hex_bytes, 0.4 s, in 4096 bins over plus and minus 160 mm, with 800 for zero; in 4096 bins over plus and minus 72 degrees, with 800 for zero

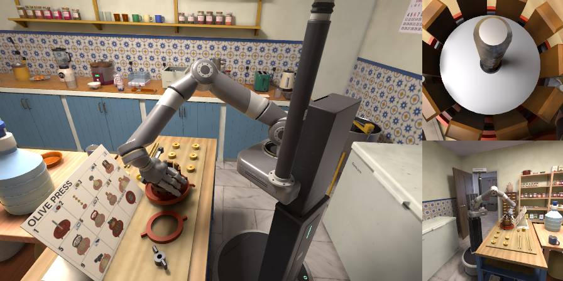R -197 658 769, 24 86 46, 89 -1 -46, 134, tips 0 -83 176, 30 94 176, 0 75 178, -30 95 176. Base. Camera 758, 1 49 87, 100 -3 0

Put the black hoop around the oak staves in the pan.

7F3800810800800800380800800800800800800800800800800800800800800800
